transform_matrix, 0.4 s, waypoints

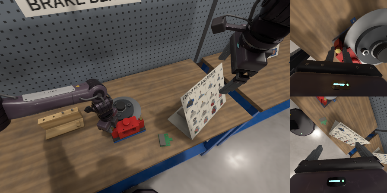R 444 -235 521, 29 0 -96, 94 -19 28, 110. L 458 174 131, 0 0 -100, 95 -33 0, 26. Base. Head 0 50. Camera 133 0 788, 64 0 -77, 0 -100 0
right matrix: 0.184 0.939 0.290 0.444 0.981 -0.192 -0.001 -0.235 0.055 0.284 -0.957 0.521; gripper: 0.110
left matrix: 0.325 0.946 0.001 0.458 0.946 -0.325 -0.002 0.174 -0.001 0.002 -1.000 0.131; gripper: 0.026
base: 0.000 0.000 0.000
head: -0.001 0.879

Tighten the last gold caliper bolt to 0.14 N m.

right matrix: 0.184 0.939 0.290 0.444 0.981 -0.193 0.000 -0.235 0.056 0.284 -0.957 0.521
left matrix: -0.567 0.824 0.000 0.458 0.824 0.567 0.000 0.174 0.000 0.000 -1.000 0.131
